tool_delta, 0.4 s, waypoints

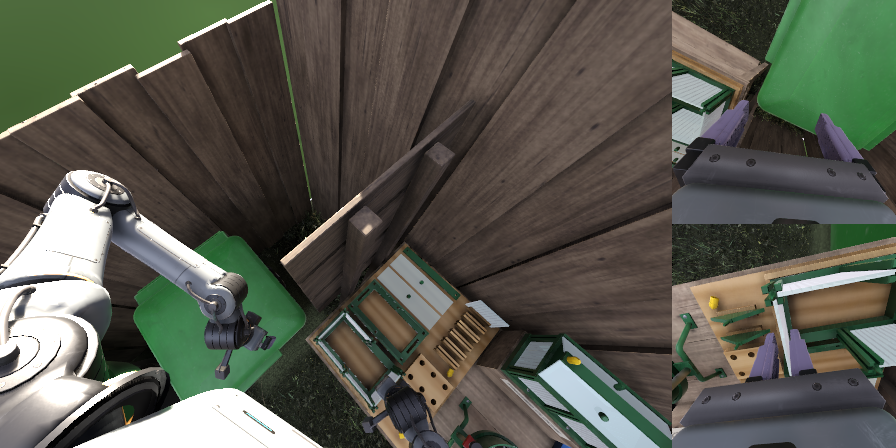R 151 876 -148, 0 100 0, -69 0 73, 20. L -226 784 8, 0 100 0, -88 0 48, 94. Base. Camera 1019, 0 92 40, 100 0 0

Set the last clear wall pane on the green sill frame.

R466493457500500514500 L500500500 B500500500
